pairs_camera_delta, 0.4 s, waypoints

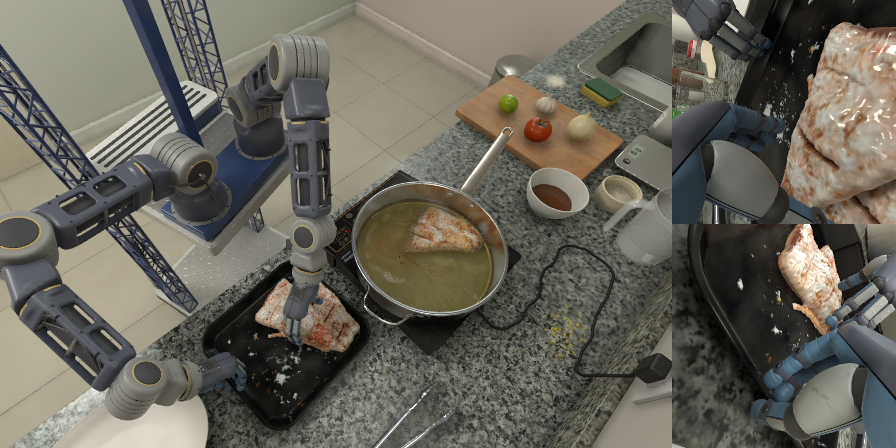R -216 326 792, 21 70 68, 69 -60 40, 10, tips 13 26 105, 18 49 106, 3 47 105, -11 42 102. L -67 211 851, 26 66 71, 57 -70 44, 81, tips 13 10 103, 18 -89 104, 3 -89 105, -11 -90 102. Camera 1898, 1 -55 -83

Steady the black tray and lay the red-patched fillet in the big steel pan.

R: position x=+0 y=+0 z=+0 rotation rx=+0.0 ry=+0.0 rz=+0.1 grip=-10 thumb thumb_x=+0 thumb_y=+5 thumb_z=-1 index index_x=+0 index_y=+0 index_z=-1 middle middle_x=+0 middle_y=-1 middle_z=+0 ring ring_x=+0 ring_y=+1 ring_z=-1 | L: position x=+0 y=+8 z=+11 rotation rx=-0.1 ry=+0.0 rz=+0.0
